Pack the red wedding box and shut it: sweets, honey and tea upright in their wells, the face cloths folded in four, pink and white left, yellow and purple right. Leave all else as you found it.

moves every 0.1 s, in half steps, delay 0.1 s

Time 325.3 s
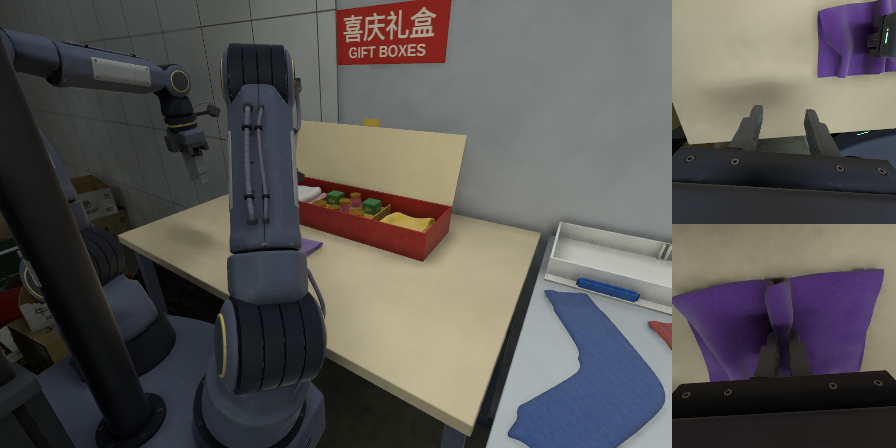C525 R462600443500600500582500443011e477502375 L414564454506600506571500429046e371491384

R505444496
R507442497
R509446496497500499500
R515444493
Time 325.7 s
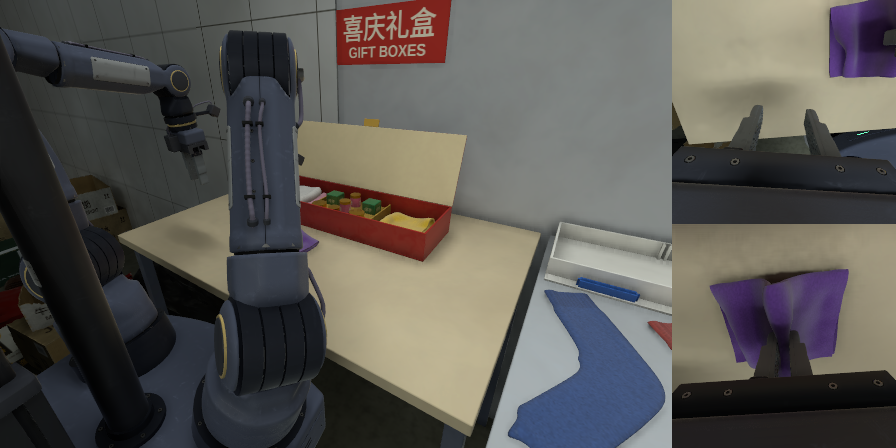C525 R463588442500600500582500443011e478500371 L414564454506600506571500429046e371491384

R522446490
R527446488
R533448485
R535446486
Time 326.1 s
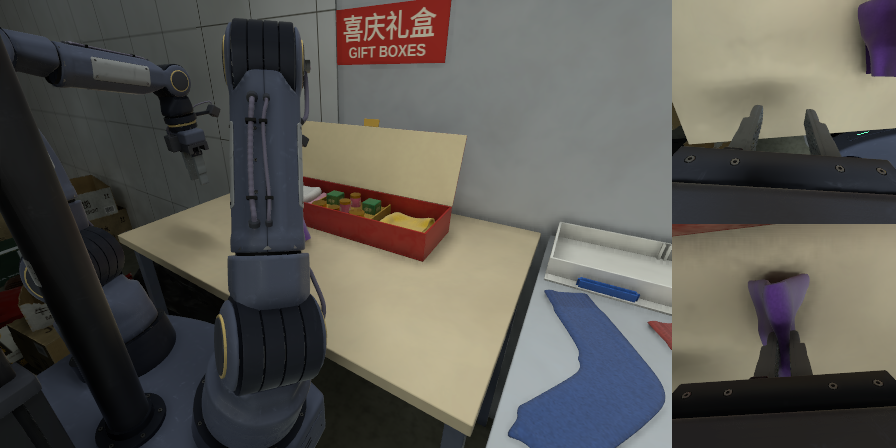C525 R467578441500600499582500443011e481497367 L414564454506600506571500429046e371491384

R535446486
R536452483
R543460478
R553472472
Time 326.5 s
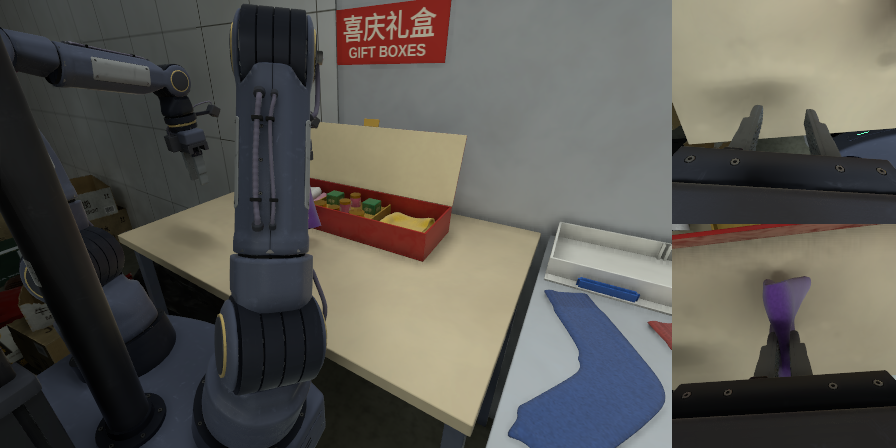C525 R476566438500600500582500443011e487494360 L414564454506600506571500429046e371491384

R562482467
R571488463
R572494461
R572494461
